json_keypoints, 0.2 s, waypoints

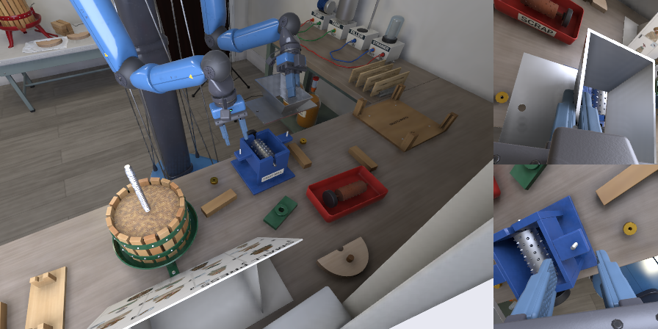R 498 -27 190, 21 10 -97, -42 -89 -18, 48. L 504 217 249, 59 -39 -71, -19 -92 35, 7. Base. Camera 965 -404 718, -50 46 -74, 66 75 2
{"right": {"points": [473.2, -39.8, 306.9, 512.5, 2.6, 196.4, 484.4, -57.6, 184.0]}, "left": {"points": [433.1, 264.2, 333.5, 501.4, 204.6, 253.6, 506.7, 229.8, 244.1]}, "base": [0.0, 0.0, 0.000]}

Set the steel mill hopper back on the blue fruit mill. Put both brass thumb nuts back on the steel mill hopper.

{"right": {"points": [468.6, -77.2, 278.4, 500.2, -42.6, 163.1, 465.2, -98.2, 155.8]}, "left": {"points": [454.3, 217.3, 318.6, 522.9, 159.8, 238.1, 526.9, 178.4, 230.8]}, "base": [0.1, 0.2, 0.000]}
